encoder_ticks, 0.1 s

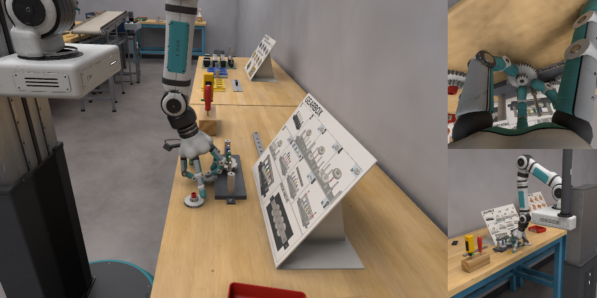R joints -3 52 134 0 -28 -12, 457 18 879, 38 1 -93, 89 25 37, 32, tips 0 -24 133, 110 -36 132, 14 19 133, -14 19 133, -113 -37 129. Torso joints 866. Base. Camera 481 -791 1372, 2 90 -44, 100 -1 3
2018,2641,3567,2051,1730,1906,32,0,-24,133,110,-36,132,14,19,133,-14,19,133,-113,-37,129,866,0,0,2048

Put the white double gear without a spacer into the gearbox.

2018,2645,3565,2054,1728,1904,32,0,-24,133,115,-38,127,14,19,132,-14,20,133,-113,-36,128,866,0,0,2048
